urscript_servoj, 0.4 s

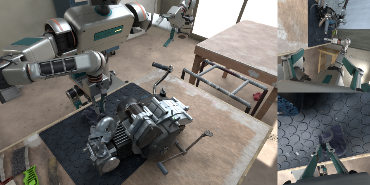R joints 118 61 -88 122 -123 116 24, 524 -312 23, 1 0 -100, -1 -100 0, 19. L joints 87 48 -26 122 -93 95 40, 500 126 259, 4 -86 -52, -11 -52 85, 144. Torso joints 130. Camera 1092 -624 654, -54 55 -64, 69 72 3
servoj([2.0667, 1.0614, -1.5286, 2.1330, -2.1536, 2.0186, 0.4160]) # right
rq_move(222) # right
servoj([1.5181, 0.8354, -0.4474, 2.1276, -1.6258, 1.6601, 0.6928]) # left
rq_move(1) # left
set_torso([0.130])

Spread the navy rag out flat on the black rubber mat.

servoj([2.0667, 1.0577, -1.5316, 2.1290, -2.1529, 2.0212, 0.4085]) # right
rq_move(241) # right
servoj([1.5190, 0.8356, -0.4468, 2.1275, -1.6254, 1.6605, 0.6927]) # left
rq_move(0) # left
